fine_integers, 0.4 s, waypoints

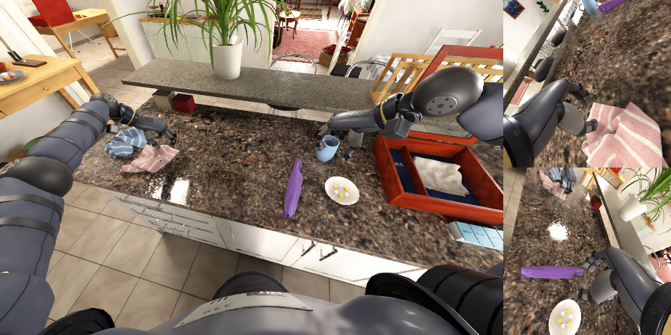R 420 -257 217, -1 0 -100, 79 61 -1, 43, tips 15 18 124, 24 77 125, 6 76 125, -10 41 66, -21 39 60. L 668 302 57, 0 -2 -100, -24 97 -1, 40, tips 15 -19 124, 24 -74 125, 6 -74 126, -10 -40 66, -22 -39 59. Base. Head -6 52. Camera 125 -8 547, 62 -6 -78, -10 -100 0
42011,-25704,21673,-13887,-28070,67,4326,1467,1795,12400,2357,7662,12511,595,7579,12490,-954,4058,6600,-2111,3894,5979,66832,30196,5691,3843,-31153,234,3966,1493,-1943,12394,2350,-7410,12506,610,-7409,12562,-956,-3995,6576,-2151,-3926,5927,0,0,0,-991,9019

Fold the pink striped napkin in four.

42229,-21889,21343,-12495,-28739,-39,4357,1451,1766,12402,2354,7668,12508,593,7598,12495,-957,3968,6543,-2094,3971,5948,66890,30227,4324,4040,-31149,233,3981,1505,-1915,12397,2331,-7414,12507,610,-7435,12597,-960,-3995,6581,-2107,-3939,5841,-2,-1,-2,-935,9019
